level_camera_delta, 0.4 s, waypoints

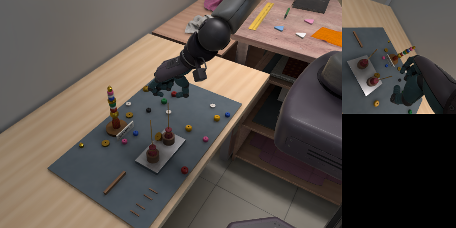R -6 561 668, 4 99 11, -99 3 12, 20, tips 17 23 106, 17 72 108, 6 43 74, -10 40 66, -22 39 60. Base. Camera 1512, 0 68 73, 100 1 0

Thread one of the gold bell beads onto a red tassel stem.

R487518499496442497501t499500500i500500500m500500500r500500500l500500500 B500500500
